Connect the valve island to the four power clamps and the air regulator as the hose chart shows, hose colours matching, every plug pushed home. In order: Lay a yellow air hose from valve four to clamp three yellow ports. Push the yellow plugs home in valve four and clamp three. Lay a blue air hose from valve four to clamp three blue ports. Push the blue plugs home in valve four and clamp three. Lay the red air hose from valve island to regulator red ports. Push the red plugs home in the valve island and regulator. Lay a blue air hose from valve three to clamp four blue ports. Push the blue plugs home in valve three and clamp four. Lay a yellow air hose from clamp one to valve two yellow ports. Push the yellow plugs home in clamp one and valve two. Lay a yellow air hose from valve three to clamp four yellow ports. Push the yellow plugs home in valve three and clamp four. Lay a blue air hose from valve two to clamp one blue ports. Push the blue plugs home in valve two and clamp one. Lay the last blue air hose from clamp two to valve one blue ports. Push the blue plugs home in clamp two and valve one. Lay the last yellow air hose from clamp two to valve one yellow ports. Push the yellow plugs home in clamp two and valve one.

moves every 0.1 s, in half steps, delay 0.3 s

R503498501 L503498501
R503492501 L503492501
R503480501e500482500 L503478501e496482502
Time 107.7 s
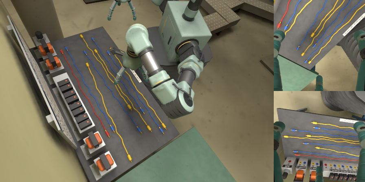C560 R499660455500600500519500402142t500418647i571541647m429541647e494625521 L515668360500600500481500598142t500582647i571459647m429459647e556632308

R502460504e500464500 L502460504e496464502
R502442504e500448500 L502442504e496446502
R504430503e502438499 L502430504e497436504
R504434503e502440499 L504434503e497440504
R503442501e500446500 L503442501e496446502
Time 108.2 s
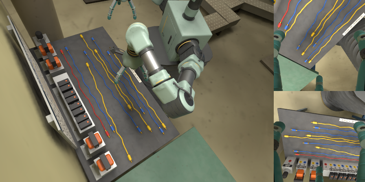C560 R499657455500600500519500402142t500418647i571541647m429541647e495622521 L515665360500600500481500598142t500582647i571459647m429459647e556629308

R503450501e497452499 L503448501e496450500
R501458502e494458501 L501458502e495456498
Re496472500 L501472502
hold
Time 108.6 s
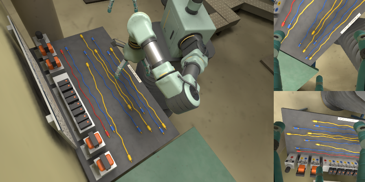C560 R500647456500600500519500402142t500418647i571541647m429541647e495612521 L515655360500600500481500598142t500582647i571459647m429459647e556619308

hold
hold
hold
hold
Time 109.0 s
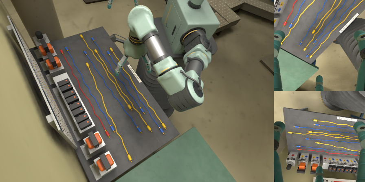C560 R499642456500600500519500402142t500418647i571541647m429541647e494607521 L515650360500600500481500598142t500582647i571459647m429459647e556614308

B500500501
B500500509
B500500524
B500500541
B500500554
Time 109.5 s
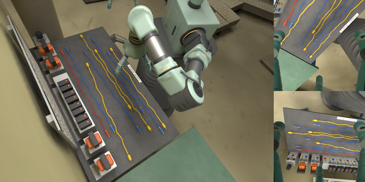C560 R499642455500600500520500402142t500418647i571541647m429541647e494607520 L516650359500600500480500598142t500582647i571459647m429459647e557614307

B500500563
B500500568
B500500567
B500500561
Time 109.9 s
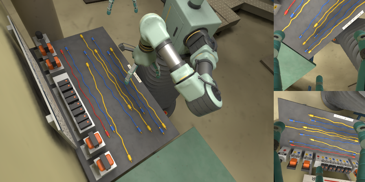C560 R498642443500600500532500405142t500418647i571541647m429541647e486607510 L526650350500600500468500595142t500582647i571459647m429459647e571614304

B500500551
B500500537
B500500519
R500498504
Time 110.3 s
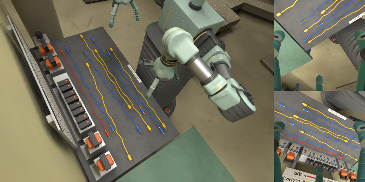C560 R500642423500600500551500414142t500418647i571541647m429541647e473607483 L547650338500600500449500586142t500582647i571459647m429459647e603614303

hold
hold
hold
hold
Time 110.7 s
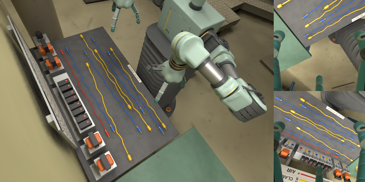C560 R500642420500600500554500416142t500418647i571541647m429541647e472607479 L550650336500600500446500584142t500582647i571459647m429459647e607614303

R512512487486506476500t500505500i496498500m504498500 L484514526523486506500t500495500i495503500m505503500
R519528475473514451500t500512500i490494500m510494500 L464528552547474512500t500488500i489506500m511506500
R519534463461520432500i490494500m510494500 L444534571568462515500t500488500i490506500m510506500
R514530457457522425500t500509499i491495499m509495499 L435528576578460516500t500490500i491505500m509505500
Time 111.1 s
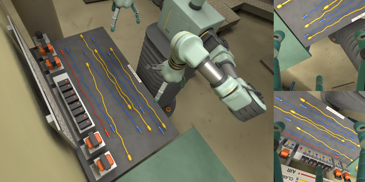C560 R501642420501600500554500416142t500418647i571541647m429541647e472607479 L550650337500600501446500584142t500582647i571459647m429459647e607614303

R510516457454522423500t500506500i491495500m509495500 L433514572581460515500t500494500i490506500m509506500
R504502460452522423500t500506500i490495500m510495500 L437500566584460516500t500495500i490506500m510506500
R494488462449524427500t500506500i490494500m510494500 L439482556586462515500t500495500i491506500m510505500
R481476463447528431500t500507500i490494500m510494500 L439470542586462515500t500494500i490506500m510505500
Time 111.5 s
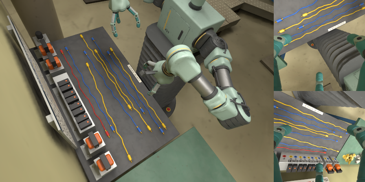C560 R504647413534591478538465415120t500432647i558534647m442534647e466627482 L540655348489593535433467566119t500568647i559466647m441466647e604628300

R460470466447532435500t500507500i490494500m510494500 L437460525587460516500t500493500i490506500m510506500
R443466471446536438500t500508500i490494500m510494500 L434452507585460517500t500492500i490505500m510506500
R423462481446542442500t500508500i490494500m510494500 L436446485583458518500t500491500i490505500m510506500
R410458490445544445500t500509500i490494500m510494500e541616533 L441440467582458519500t500491500i490506500m510506500
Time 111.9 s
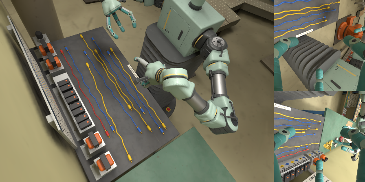C560 R504644405561560449505432427096t500439647i547527647m453527647e465652487 L529652358471566569426439528096t500561647i547473647m453473647e605645299

R402452505446544447500t500509500i489494500m511494500e546612524 L450432451583460518500t500491500i489506500m511506500
R400446519448544446500t500511500i489494500m511494500e548606516 L459426438583462518500t500490500i489506500m511506500
R386450531450548447500t500512500i489494500m511494500e550596515 L465430417583460518500t500488500i489506500m511506500
R372458540454552449500t500512500i490494500m510494500e550586515 L468438397580456516500t500488500i490506500m510506500
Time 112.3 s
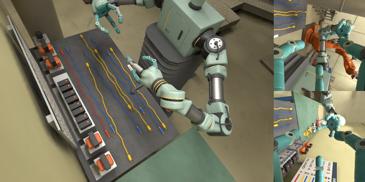C560 R489636401558515420462418458068t500451647i534519647m466519647e473677495 L517641355446521582433431473068t500549647i533481647m467481647e610662300

R363476545463556454500t500512500i495497500m505497500e547570517 L470458383573452510500t500487500i495503500m505503500
R363490545473556460500t500512500i496497500m504497500e538546535 L471474378565452505500t500487500i496503500m504503500
R379498535483550466500t500507500i498499499m502499499e518488583 L472490388554456500500t500495499i497502499m503502499
R397502523492544471500t500507497i488493495m512493495e499436613 L472498404544460493500t500493497i488507495m512507495
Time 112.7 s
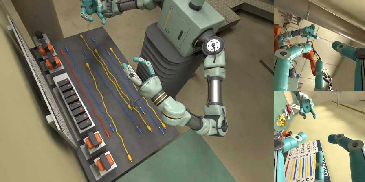C560 R471628405536482409435425489043t500464647i523513647m477513647e479688497 L511630342430485570448445435043t500536647i523487647m477487647e614672303

R412504511498540474500t500505500i499499500m501499500e489404615 L471500421535464489500t500495500i499500500m501500500
R419506508501540475500t500506498i494496497m506496497e487398594 L470502428530466485500t500492498i493504497m507504497
R415510510501542475500t500500501i504503502m495503502e486394574 L472506422530464485500t500488496i488507494m512507494
R406514514503546474500t500500501e488396560 L473512413534460483500t500500501i501499500m499499500
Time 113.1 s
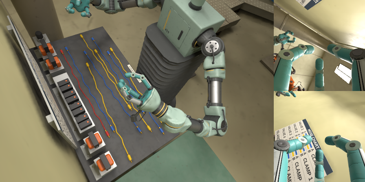C560 R451628410506469405422439515026t500475645i516509645m484509645e483689509 L506628323416468543466469411025t500526645i516491645m484491645e618678305

R398520520505550470500i504503502m496503502 L478516404537456481500i508496503m492496503
R393522532507554470500 L487518395542452481500
R393524545508558471500e494410528 L499522388545448482500e528396479
R401526553512562476500e494422519 L510526387551446481500e518404486
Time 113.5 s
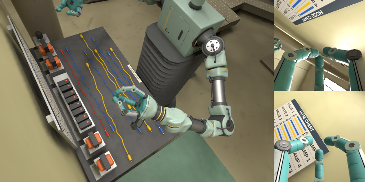C560 R435630411479471407420450533028t500477646i518511646m481511646e481672523 L500630309406471519483488402013t500519645i511494643m489494643e621672303

R423530548526560485500e494428510 L521530400559446479500e513416491
R460540523543550492500e488428499 L521540427567454473500
R508558476560524494500e479424477 L511560472574468465500e502454495
R552578435571500493500 L500582513578484460500
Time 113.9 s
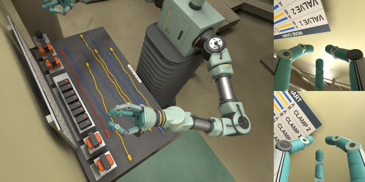C560 R417634418447480418428460556029t500477647i519512646m481511646e480657529 L499634290403480486511515402029t500523647i520489646m480489646e626655300

R584590414575480489500 L497594547580494455500
R600600415576470486500 L501602560579496453500
R607608428576462482500e474414435 L509608563577494449500e470442499
R602616444575462480500e476412427 L519616555574490447500
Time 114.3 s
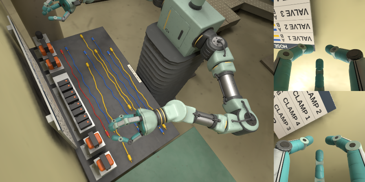C560 R418645414436508423434444550029t500477647i519512646m481512646e477645527 L500644285406508467533548419029t500523647i520489646m480489646e626646299

R589624468579466478500 L532620537568480443500
R575628493583472478500 L546620519559470439500
R565624517588478478500 L559614506550460434500
R557618534590480479500 L568610497542454434500
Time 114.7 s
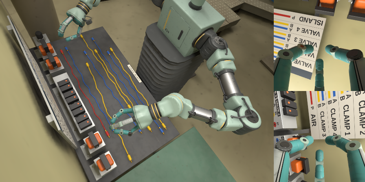C560 R434664402454546424422438510029t500477647i519512646m481512646e473633518 L502664294415547475552566446029t500523647i520489646m480489646e622639299

R550612544589482477500 L571608489534450431500
R542608548589482477500 L570606483530448431500
R536598549588484475500 L570600478525446429500e408478509
R532584549588484475500e492504361 L572590474519444427500
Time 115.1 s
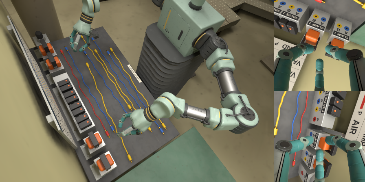C560 R445686404470582451417452472029t500477647i519512646m481512646e470621504 L512685294444579477582552478029t500523647i520489646m480489646e616635298

R529564548588484475500e495522363 L575572475513442428500
R524544544577484479500e496536383 L569552481507448438500
R517522529551488485500e499530422 L546526490501466459500
R511508517
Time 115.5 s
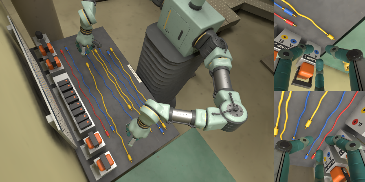C560 R450703413485599495416484448029t500477647i519512646m481512646e469616484 L524702290487597479598516512029t500523647i520489646m480489646e604631299

hold
L505496504499498498500
hold
hold
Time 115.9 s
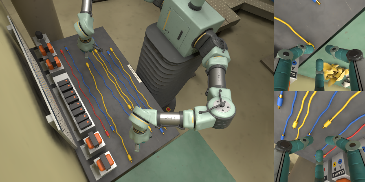C560 R453707419492597522420507441029t500477647i519512646m481512646e468620470 L532708288513597481595494530029t500523647i520489646m480489646e593629302

hold
hold
L502496504
R505496504 L503494505
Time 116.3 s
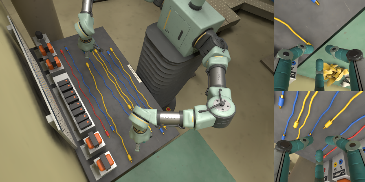C560 R453707419492597522419507441029t500477647i519512646m481512646e468620469 L533707288513597481595493531029t500523647i520489646m480489646e593629302

hold
R502496504
hold
hold
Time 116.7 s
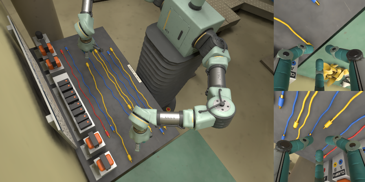C560 R454707419492597522419507441029t500477647i519512646m481512646e468620469 L533707288513597481595493531029t500523647i520489646m480489646e593629302

R516504474 L495504487
R531510446 L491510469
R546516418 L484516452
R552520404 L483520444
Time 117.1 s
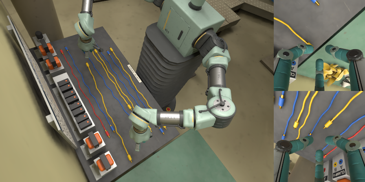C560 R453707419492597522419507441029t500477647i519512646m481512646e468620470 L533707288513597481595493531029t500523647i520489646m480489646e593629302

R552520404 L483520444
R550518414 L485516449
R534512443 L490510467
R519504472
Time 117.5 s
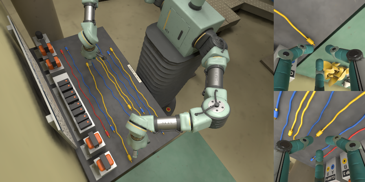C560 R461711404492597523419507441029t500477647i519512646m481512646e471622454 L530711279513597481595493531029t500523647i520489646m480489646e589633302

hold
hold
hold
R501498502
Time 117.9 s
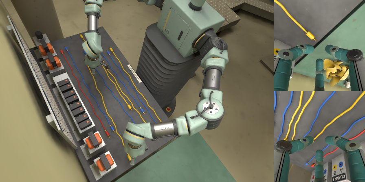C560 R465712396492597523419507441029t500477647i519512646m481512646e473624447 L528713274513597481595493531029t500523647i520489646m480489646e587635303

B501496500
B504483500
B507468501
B509458501
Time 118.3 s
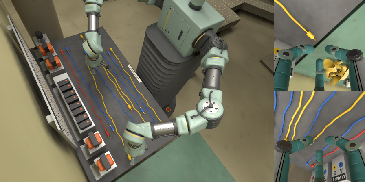C560 R465712396492597523419507441029t500477647i519512646m481512646e473624447 L528713275513597481595493531029t500523647i520489646m480489646e586635303

B509456500
B507463499
B504479500
hold
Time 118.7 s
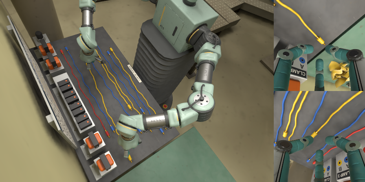C560 R455712406492597522420507441029t500477647i519512646m481512646e465624456 L518713285513597481595493531029t500523647i520489646m480489646e578635311

hold
hold
hold
hold
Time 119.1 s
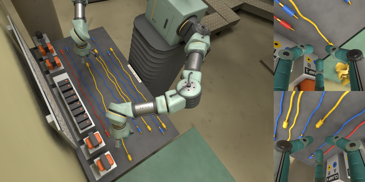C560 R450712411492597522420507441029t500477647i519512646m481512646e458624461 L513713290513597481595493531029t500523647i520489646m480489646e572636318

hold
hold
hold
hold
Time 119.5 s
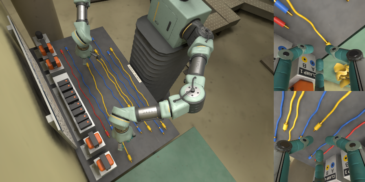C560 R450712411492597522420507441029t500477647i519512646m481512646e458624462 L513713290513597481595493531029t500523647i520489646m480489646e572635318

hold
hold
hold
R498502505 L501498502
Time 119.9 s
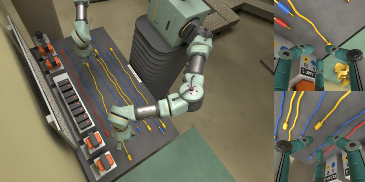C560 R450712411492597522420507441029t500477647i519512646m481512646e458624462 L513713290513597481595493531029t500523647i520489646m480489646e572635318

R500516504 L509514487
R502532504 L519532466
R502550504 L526548451
R498558505 L529556443
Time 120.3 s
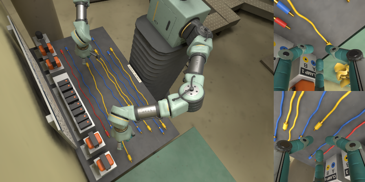C560 R450713411492597522420507441029t500477647i519512646m481512646e458625462 L513713290513597481595493531029t500523647i520489646m480489646e572636318

R499560507 L529556443
R497554508 L526550446
R499538507 L520534465
L512516483
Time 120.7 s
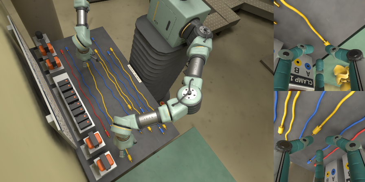C560 R450721411492597523420507441029t500477647i519512646m481512646e458629461 L517721282513597481595493531029t500523647i520489646m480489646e572641318

hold
hold
L502496504499500498500
hold
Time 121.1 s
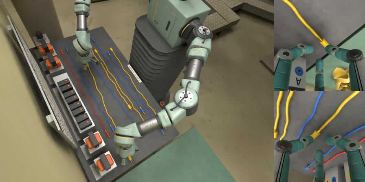C560 R450727412492597522420507441029t500477647i519512646m481512646e457634461 L519727275513597481595493531029t500523647i520489646m480489646e572646318

hold
hold
Lt500506500i493503501m507503501
hold
Li493503501m507503501
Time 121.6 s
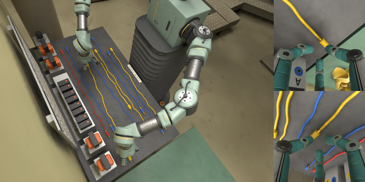C560 R450727412492597522420507441029t500477647i519512646m481512646e457635461 L520727275514597481595493531029t500523647i520489646m480489646e571647318

L502496504i493504500m507504500
Li493504499m507504499
Lm506504499
hold
